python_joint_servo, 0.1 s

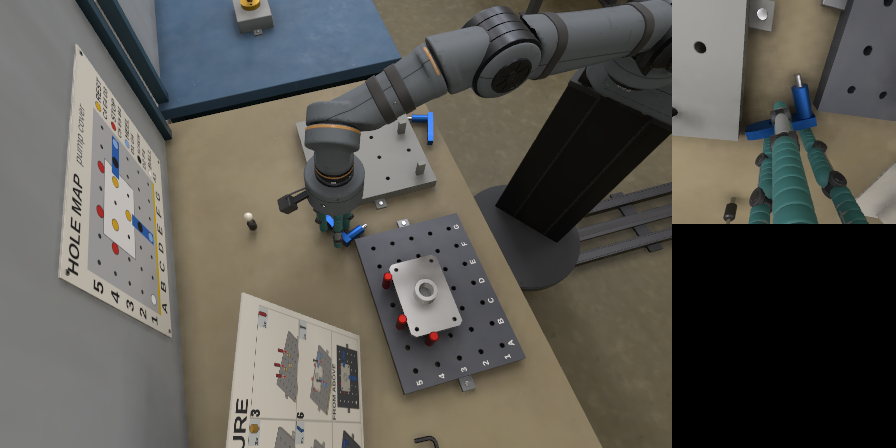R joints 11 22 76 38 -20 75 107, 655 -316 880, 4 0 -100, -31 95 -2, 38. Torso joints 824. Base. Camera 923 -52 1606, -34 -33 -88, -64 77 -4
arm.servo_j([0.197, 0.387, 1.323, 0.669, -0.346, 1.312, 1.869])
arm.gripper.move(0.038)
torso.move(0.824)
base.move(0.000, 0.000, 0.000)

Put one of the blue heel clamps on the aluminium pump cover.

arm.servo_j([0.188, 0.397, 1.319, 0.677, -0.347, 1.302, 1.873])
